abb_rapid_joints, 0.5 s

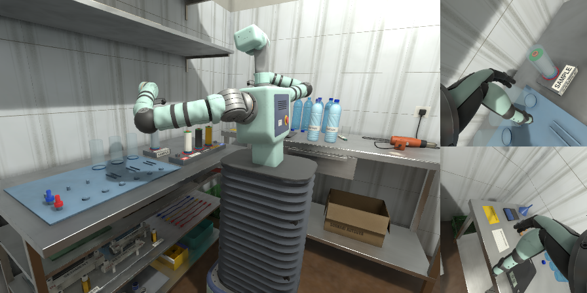R joints 110 139 -80 135 -140 118 -145, 269 -505 314, 1 0 -100, 50 -87 1, 81, tips 13 -10 103, 18 89 104, 3 90 105. L joints 66 51 -36 95 87 -97 60, 594 188 200, -1 0 -100, -96 26 1, 72, tips 13 3 104, 20 -81 105, 5 -82 105. Torso joints 253. Base. Camera -303 924 393, 49 -83 -26, -86 -52 3
T_ROB_R: MoveAbsJ [109.7,139.1,-80.2,135.3,-139.9,118.4,-145.2], vmax, fine, tool0;
T_ROB_R: g_MoveTo 80.6;
T_ROB_R: Set_thumb [12.6,-10.4,103.3];
T_ROB_R: Set_index [17.8,89.0,104.3];
T_ROB_R: Set_middle [3.4,89.6,105.3];
T_ROB_L: MoveAbsJ [66.3,51.2,-36.3,94.6,86.9,-96.9,60.5], vmax, fine, tool0;
T_ROB_L: g_MoveTo 71.7;
T_ROB_L: Set_thumb [12.7,3.0,104.3];
T_ROB_L: Set_index [20.1,-81.1,105.3];
T_ROB_L: Set_middle [5.2,-81.5,105.0];
Set_torso [253.1];
Set_base [0.0,0.0,0.0];

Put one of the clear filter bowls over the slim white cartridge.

T_ROB_R: MoveAbsJ [109.6,139.0,-80.1,135.3,-139.9,118.5,-145.3], vmax, fine, tool0;
T_ROB_L: MoveAbsJ [63.4,55.5,-30.6,79.0,85.3,-89.9,45.7], vmax, fine, tool0;
T_ROB_L: Set_thumb [12.8,2.9,104.3];
T_ROB_L: Set_index [20.1,-80.9,105.2];
T_ROB_L: Set_middle [5.1,-81.1,105.0];
Set_base [-0.1,0.1,0.0];
